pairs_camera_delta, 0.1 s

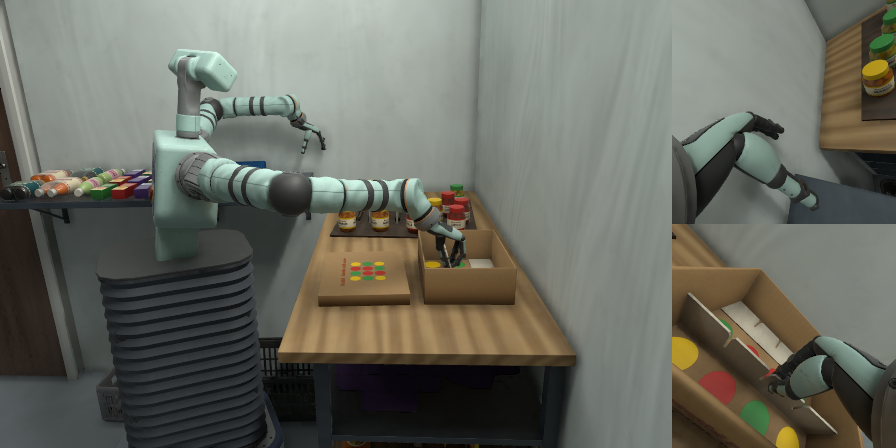R 274 93 1271, 7 94 33, 99 -4 -12, 0, tips 13 30 105, 18 43 106, 4 44 105. L -86 -287 2042, 5 95 31, -77 23 -59, 81, tips 13 10 103, 18 -89 104, 3 -90 105. Base. Camera 546, -4 -95 -31

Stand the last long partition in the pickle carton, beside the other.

R: position x=+0 y=+1 z=+0 grip=+3 thumb thumb_x=+0 thumb_y=-1 thumb_z=+0 index index_x=+0 index_y=+3 index_z=+1 middle middle_x=+0 middle_y=+3 middle_z=+0 | L: position x=+0 y=+0 z=+0 | base forward=+0 left=+0 turn_left=+0.0
